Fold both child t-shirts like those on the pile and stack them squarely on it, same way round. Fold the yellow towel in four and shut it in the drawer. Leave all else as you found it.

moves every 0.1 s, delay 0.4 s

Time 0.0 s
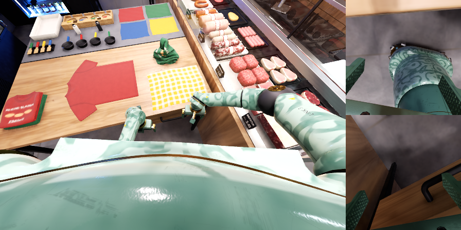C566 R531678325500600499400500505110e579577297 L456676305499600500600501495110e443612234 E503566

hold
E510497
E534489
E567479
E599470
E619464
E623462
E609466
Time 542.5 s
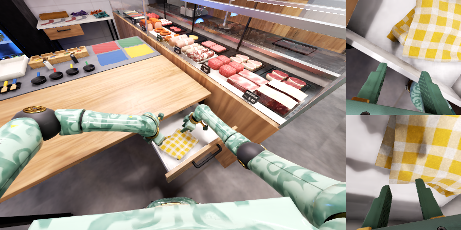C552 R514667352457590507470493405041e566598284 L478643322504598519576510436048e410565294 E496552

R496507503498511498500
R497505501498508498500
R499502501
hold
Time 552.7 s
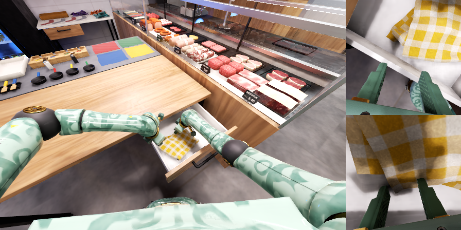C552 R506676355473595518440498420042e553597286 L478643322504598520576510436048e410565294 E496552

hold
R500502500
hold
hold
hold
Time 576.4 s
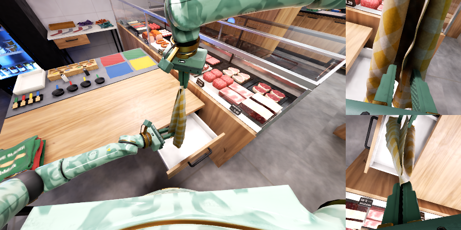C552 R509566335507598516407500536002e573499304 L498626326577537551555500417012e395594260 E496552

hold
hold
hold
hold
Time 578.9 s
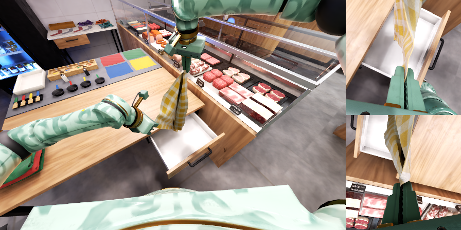C552 R513566362510597522409500542002e567506309 L480603321535585539574500432002e392571282 E496552

R501499506502501499500 L501471492490495508500
R501500506 L501469493490495507500
R501500505502501499500 L502468493490495506500
R501499504 L503467494491495506500
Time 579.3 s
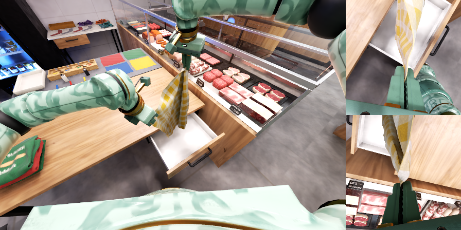C552 R514566366511597524410499543002e566507310 L479591318521594527578500438002e397555292 E496552

R501499503 L503469494492495506500
R501499502501500500500 L503474495493496504500
R500499501502501499500 L502481496495497503500
L501491497
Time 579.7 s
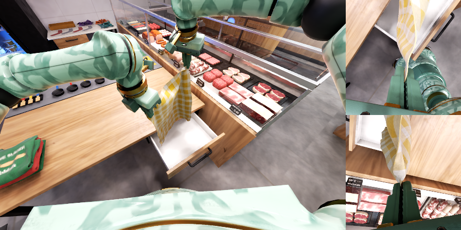C552 R514566369512596526410500544002e564508310 L479577314509599514583500444002e403536298 E496552

R499499499500500500500 L500497499
hold
hold
hold
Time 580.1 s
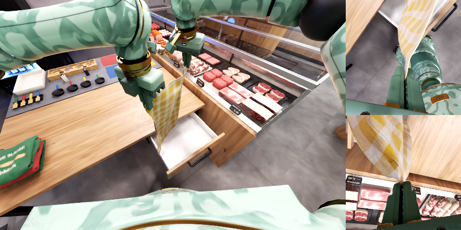C552 R515566370514595528411500545002e564508310 L480566312502600504586501449002e408522299 E496552

hold
L500500499
hold
hold
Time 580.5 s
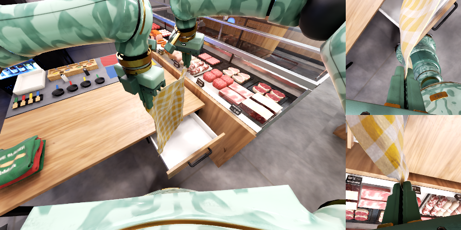C552 R514566370514595528411500545002e564508310 L480565312501600503586501449002e409521299 E496552

hold
hold
hold
hold
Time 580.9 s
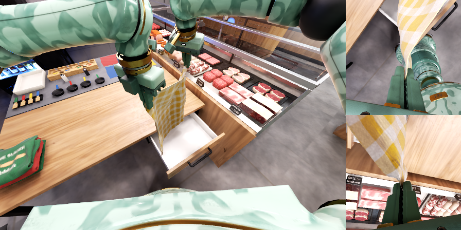C552 R514566370514595528411500545002e564508310 L480566312501600504586501449002e409522299 E496552

hold
hold
hold
hold
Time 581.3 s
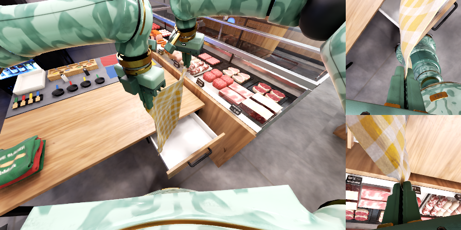C552 R514566370514595528411500545002e564508310 L480566312501600504586501449002e409522299 E496552

hold
hold
hold
hold
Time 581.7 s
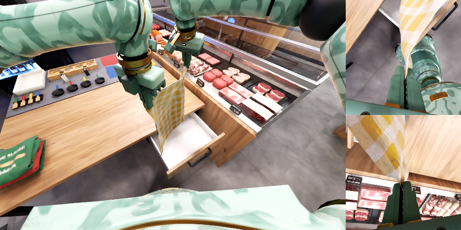C552 R514566370514595528411500545002e564508310 L480566312501600504586501449002e409522299 E496552

hold
hold
hold
hold
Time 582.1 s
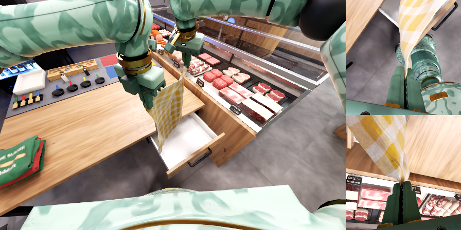C552 R514566370514595528411500545002e564508310 L480566312501600504586501449002e409522299 E496552

hold
hold
hold
hold
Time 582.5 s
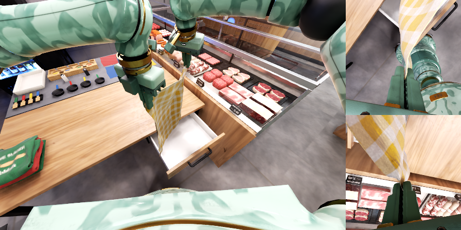C552 R514566370514595528411500545002e564508310 L480566312501600504586501449002e409522299 E496552

hold
hold
hold
hold
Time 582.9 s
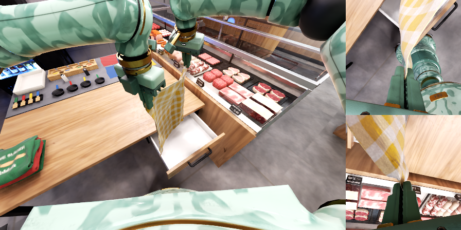C552 R514566370514595528411500545002e564508310 L480566312501600504586501449002e409522299 E496552

hold
hold
hold
hold
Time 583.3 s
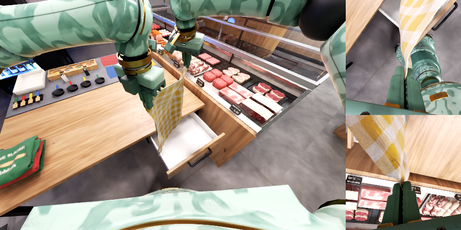C552 R514566370514595528411500545002e564508310 L480566312501600504586501449002e409522299 E496552

hold
hold
hold
hold
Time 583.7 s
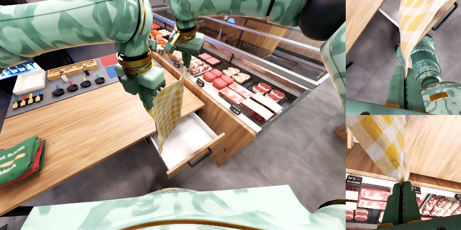C552 R514566370514595528411500545002e564508310 L480566312501600504586501449002e409522299 E496552

hold
hold
hold
hold
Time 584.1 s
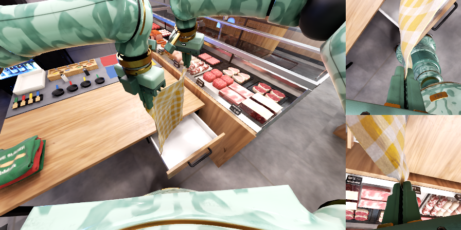C552 R514566370514595528411500545002e564508310 L480566312501600504586501449002e409522299 E496552

hold
hold
hold
hold
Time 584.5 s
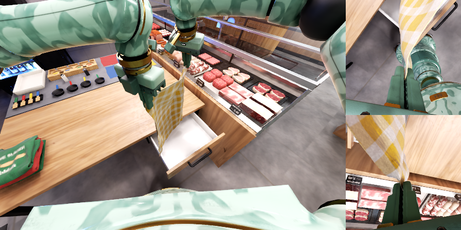C552 R514566370514595528411500545002e564508310 L480566312501600504586501449002e409522299 E496552

hold
hold
hold
hold
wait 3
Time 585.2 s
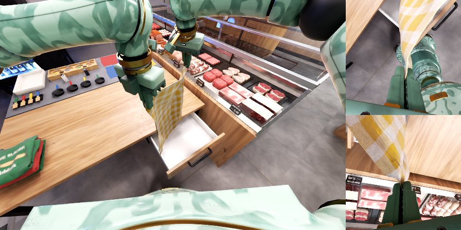C552 R514566370514595528411500545002e564508310 L480566312501600504586501449002e409522299 E496552

hold
R503500499500499500500 L505499497499498499500e503503502
R506501499500498500500 L512499494499497498500
R510502499500496500500 L519500491499496497500
R512503499501495500500 L523500489498494496500
R513503499501495500500 L525499488498494495500
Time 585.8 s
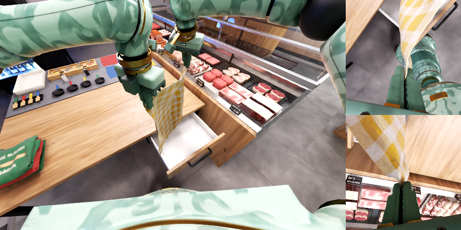C552 R514566370514595528411500545002e564508310 L480566312501600504586501449002e409522299 E496552

R513502498500495500500 L525499488498494495500
R512502498500495500500 L525499489498494495500
R512503498500495500500 L526499489498494495500e516503505
R513503498501495499500 L526499489498493495500e516505505
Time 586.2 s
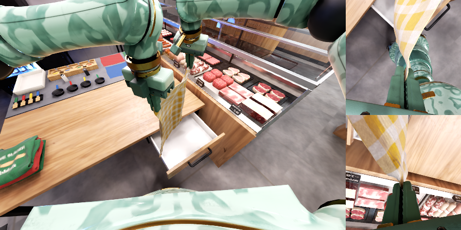C552 R518567370512595529408500540002e569509310 L488566309506600501589496455002e413522301 E496552

R513503497501495499500 L525499489498493495500
R512502497500495500500 L525499489498494495500
R512502497500495500500 L525499490498494495500
R512503497501495500500 L526500490498494495500
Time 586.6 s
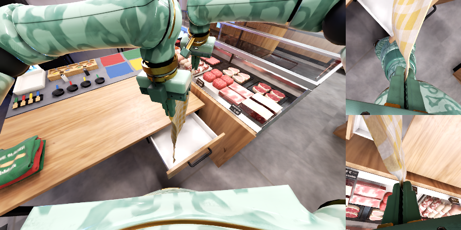C552 R524568370510595530405499532002e576510309 L499565304513599499592488463002e421522303 E496552

R512503496501495500500 L526500491498494495500
R512502496500494500500 L526499491498494495500
R512502496500494500500 L525499490498494495500e517505502
R512503496501495499500 L525499490498494494500e518508502
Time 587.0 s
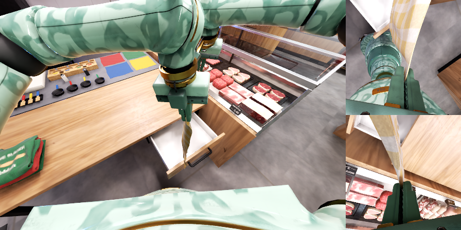C552 R529569369508595532403500525002e583511308 L511565299520598498594480474002e428522305 E496552

R511503497501495499500 L525499491498494495500
R509502497500496500500 L520500493498495496500
R507501498500497500500 L514500494499497497500
L507499496
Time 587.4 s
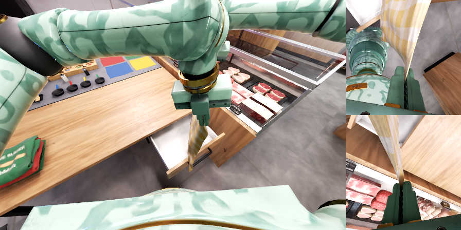C552 R535571367505594533401499516002e590513306 L522565296527596497595473483002e436523306 E496552

hold
hold
hold
B500502502
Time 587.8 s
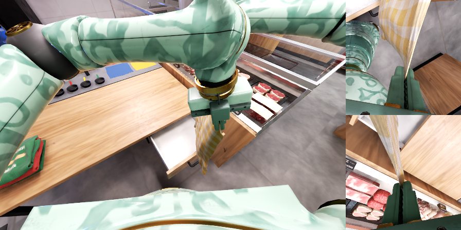C552 R539572366503594533400500510002e595514304 L531566293533594497594467491002e442525306 E496552

B500509509
B499520521
R496499500 L495499498500500499500 B497532532
B496541541
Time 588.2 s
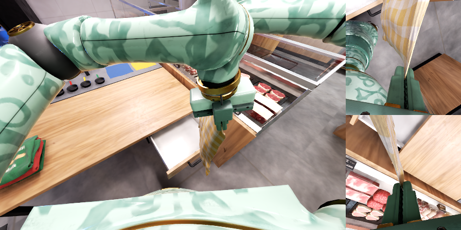C552 R539572365503594533400500510002e595514304 L532565293534594497594466491002e443525306 E496552

B496547547
B496549550
B496548548
B496544545
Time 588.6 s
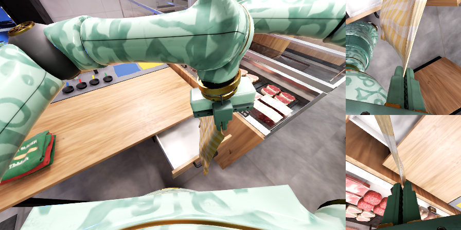C552 R539572365502594533400499510002e594514303 L532566293533594497594466491002e441525306 E496552

B497537537
B498527528
B499516516
B500505506
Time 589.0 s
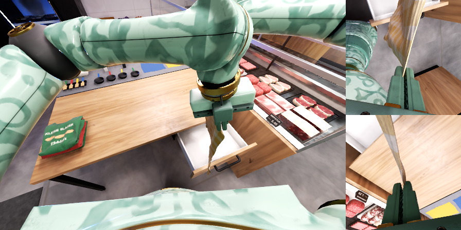C552 R539572365503594533400500510002e595514303 L532565293534594497593466491002e442525306 E496552

B503500504
B507500508
B510501513
B513501518
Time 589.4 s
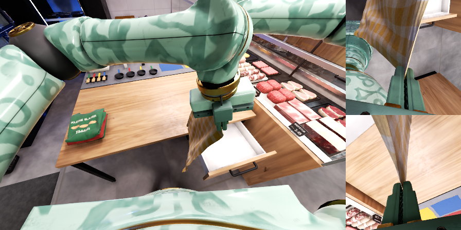C552 R539572365504594533400500510002e596514304 L532565293535594497593465491002e444525306 E496552

B517501522
B520501526
B521502528
B523502531
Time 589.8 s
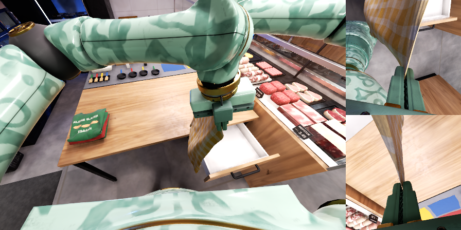C552 R539572365503594533400500510002e595514304 L532566293534594497594466491002e442525306 E496552

B525502533
B526502534
R500500502 B526502534
B526502534
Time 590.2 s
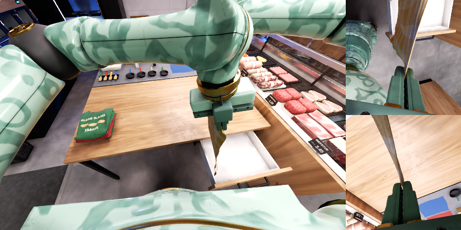C552 R539572365503594533400500510002e594514303 L532566293534594497594466491002e442525306 E496552

B524502533
B523502532
B522502529
B520501526
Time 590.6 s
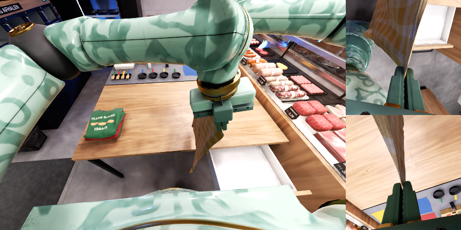C552 R539572365503594533400500510002e595514303 L532565293534594497593466491002e442525306 E496552

B517501522
B513501518
L499499497 B510501514
B506500509
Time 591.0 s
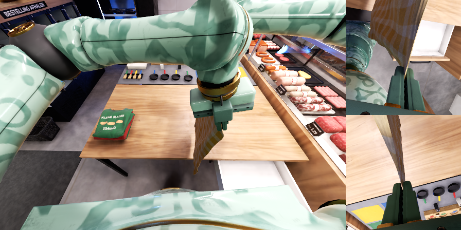C552 R539572365503594533400500510002e595514304 L532565293534594497593466491002e442525306 E496552

B503500504
hold
hold
hold
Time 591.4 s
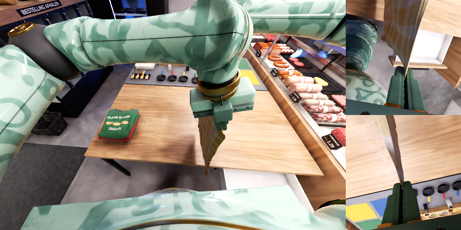C552 R539572365503594533400500510002e595514303 L532565293534594497593466491002e442525306 E496552

hold
hold
hold
hold
